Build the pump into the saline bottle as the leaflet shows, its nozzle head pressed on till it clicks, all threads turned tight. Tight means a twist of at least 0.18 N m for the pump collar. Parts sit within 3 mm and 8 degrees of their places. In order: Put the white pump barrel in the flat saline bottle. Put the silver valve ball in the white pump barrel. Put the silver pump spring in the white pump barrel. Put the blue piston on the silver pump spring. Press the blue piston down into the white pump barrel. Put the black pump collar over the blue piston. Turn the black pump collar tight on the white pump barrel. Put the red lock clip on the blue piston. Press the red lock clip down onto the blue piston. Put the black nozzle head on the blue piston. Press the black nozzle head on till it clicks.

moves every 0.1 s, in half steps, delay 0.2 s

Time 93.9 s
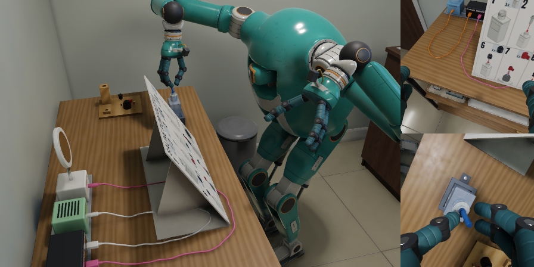C534 R472647553496598482429484431016t500483646i512516647m488516647e459599636 L551624439432561458450503587126t500575645i512426647m488426647e640644454

R500512500
R500506500
hold
hold
hold
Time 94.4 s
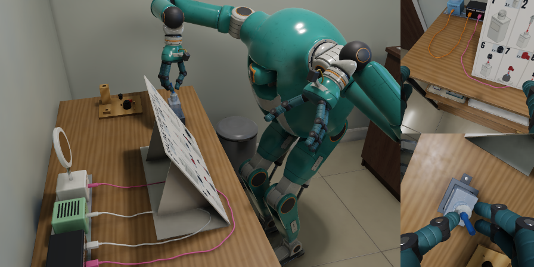C534 R472650552496598482429484431016t500483646i512516647m488516647e459601636 L551624439432561458450503586126t500575645i512426647m488426647e640644454

Rt500505500i500495500m500495500
hold
Rt500505500i500495500m500495500
Rt500505500i500495500m500495500
Rt500505500i500495500m500495500
Rt500505500i500495500m500495500
Rt500501500i500495500m500499500
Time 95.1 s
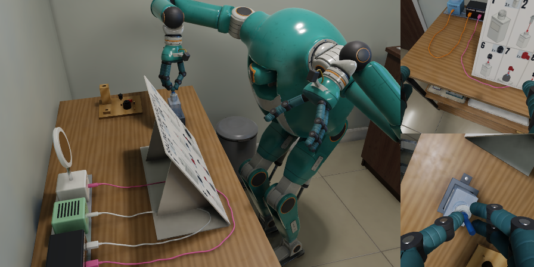C534 R472650552496598482429484431007t500488646i512511647m488511647e459601636 L551624439432561458450503587126t500575645i512426647m488426647e640644454

Rt500508496i500495497m500493497
Rt500516491i500489494m500486493
Rt500522486i500486491m500481490
Rt500520489i500488494
Rm500481491
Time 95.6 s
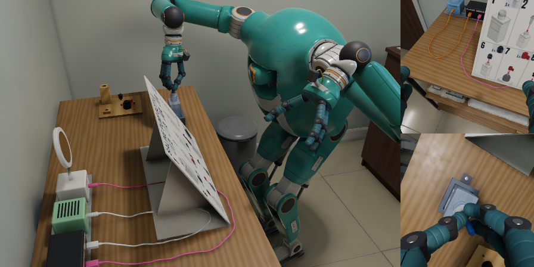C534 R472650553496598482429484431000t500493645i512503645m488509647e459601636 L551624439432561458450503586126t500575645i512426647m488426647e640644454

Rm500481490
Rm500480490
hold
R502500500
R504502500
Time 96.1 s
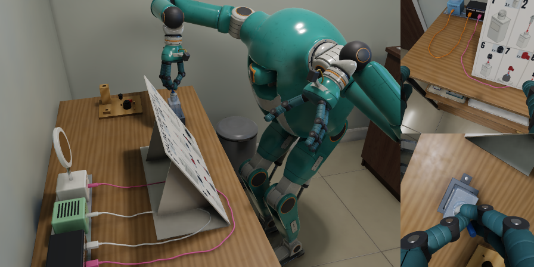C534 R472650552496598482429484431000t500495644i512500643m488508647e459601636 L551624439432561458450503587126t500575645i512426647m488426647e640644454

hold
R502502500
R502500500
R502500500
hold
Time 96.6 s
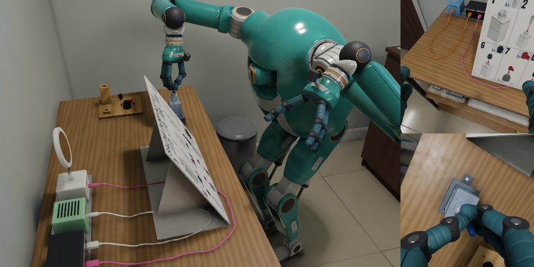C534 R473651553496598482429484431000t500495644i512500643m488508647e459601636 L551624439432561458450503586126t500575645i512426647m488426647e640644454

hold
R502502500
R502504500
hold
R500506500
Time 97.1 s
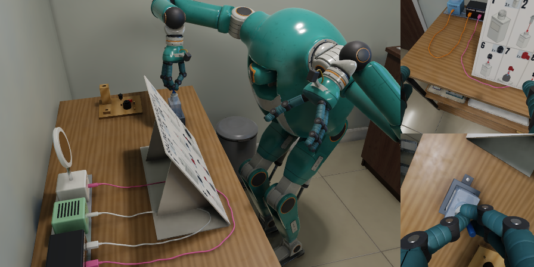C534 R473651553496598482429484431000t500495644i512500643m488508646e459601636 L550624439432561458450503587126t500575645i512426647m488426647e640644454

R500508500
R500510500t500517491m500479489
R500510500
R502512500
hold
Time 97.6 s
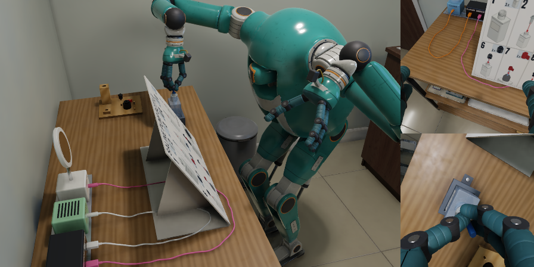C534 R473651553496598482429484431000t500495644i512500643m488508646e459601636 L551624439432561458450503587126t500575645i512426647m488426647e640644454

hold
R500508502
hold
hold
hold
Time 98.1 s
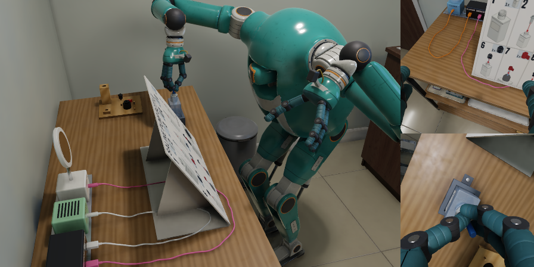C534 R473652553495598482429484431000t500495644i512500643m488508646e459602636 L551624439432561458450503586126t500575645i512426647m488426647e640644454

R502510500
R500512500
R500514502
R500516502
R500518502
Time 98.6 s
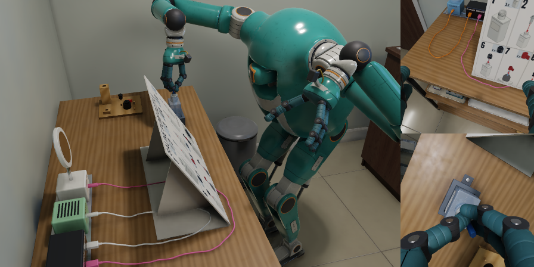C534 R473652552495598482429484431000t500495644i512500643m488508646e459602636 L551624439432561458450503586126t500575645i512426647m488426647e640644454

R500518500
hold
hold
hold
R500510502
